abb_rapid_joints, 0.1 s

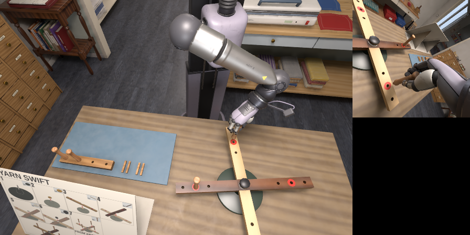R joints 128 12 57 102 -78 -94 145, 456 -31 174, 0 -1 -100, 36 -93 1, 8, tips 13 29 105, 20 49 105, 5 50 106, -9 34 53. Torso joints 775. Base. Camera 771 -258 756, -56 3 -83, 11 99 -5
MoveAbsJ [127.5,11.6,57.4,102.3,-77.8,-93.9,144.8], vmax, fine, tool0;
g_MoveTo 8.4;
Set_thumb [12.8,28.7,105.1];
Set_index [20.0,49.4,105.3];
Set_middle [5.5,50.1,105.5];
Set_ring [-8.5,34.0,53.2];
Set_torso [774.7];
Set_base [0.0,0.0,0.0];

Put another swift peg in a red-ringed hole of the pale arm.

MoveAbsJ [125.9,10.2,56.7,101.8,-78.4,-92.1,145.7], vmax, fine, tool0;
g_MoveTo 0.0;
Set_thumb [12.9,32.2,104.2];
Set_index [19.6,48.9,105.1];
Set_middle [5.3,47.7,104.7];
Set_ring [-8.6,34.0,53.1];
